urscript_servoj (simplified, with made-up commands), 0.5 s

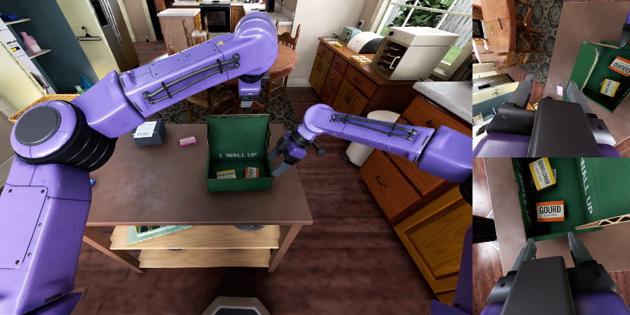R joints 115 39 58 88 -24 -72 -42, 552 -121 883, -3 46 -89, 100 5 0, 66. L joints 116 9 91 71 -75 -104 8, 631 -10 1117, 69 5 -72, -72 -5 -69, 70. Torso joints 633. Base. Head 2 46. Camera 127 2 1351, 70 2 -71, 3 -100 0
right: servoj([2.0104, 0.6783, 1.0100, 1.5288, -0.4275, -1.2563, -0.7274])
right: rq_move(76)
left: servoj([2.0313, 0.1551, 1.5949, 1.2367, -1.3018, -1.8074, 0.1405])
left: rq_move(65)
set_torso([0.633])
set_base([0.000, 0.000, 0.0000])
set_head([0.0305, 0.7993])

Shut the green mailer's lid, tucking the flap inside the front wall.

right: servoj([1.9869, 0.6581, 0.9957, 1.5223, -0.4589, -1.2329, -0.7368])
right: rq_move(75)
left: servoj([1.9869, 0.1135, 1.5833, 1.1446, -1.2842, -1.7807, 0.0852])
set_torso([0.632])
set_base([0.000, 0.000, 0.0003])
